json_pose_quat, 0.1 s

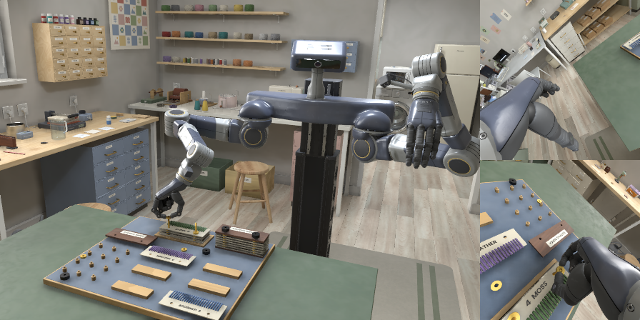R 432 -376 901, 12 12 -99, 35 -94 -7, 5, tips 17 33 106, 18 60 108, 6 45 63, -10 43 56, -22 42 51. L 443 322 1212, 0 0 -100, -100 0 0, 96, tips 15 12 123, 21 -106 124, 4 -106 125, -13 -107 122, -28 -104 102. Base. Camera 1509 271 1482, -90 -34 -29, -36 93 3
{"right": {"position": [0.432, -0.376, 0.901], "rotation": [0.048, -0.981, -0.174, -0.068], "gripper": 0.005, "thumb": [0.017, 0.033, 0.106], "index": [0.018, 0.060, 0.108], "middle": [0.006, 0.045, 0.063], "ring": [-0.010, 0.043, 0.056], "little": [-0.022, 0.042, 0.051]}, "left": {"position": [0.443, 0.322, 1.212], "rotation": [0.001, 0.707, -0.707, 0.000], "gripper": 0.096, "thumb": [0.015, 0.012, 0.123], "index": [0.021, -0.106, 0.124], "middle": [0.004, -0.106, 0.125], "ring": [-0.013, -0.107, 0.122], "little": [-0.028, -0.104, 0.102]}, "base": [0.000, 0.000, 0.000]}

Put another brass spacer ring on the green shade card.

{"right": {"position": [0.432, -0.375, 0.891], "gripper": 0.000, "thumb": [0.017, 0.043, 0.100], "index": [0.020, 0.049, 0.101], "little": [-0.021, 0.042, 0.051]}}
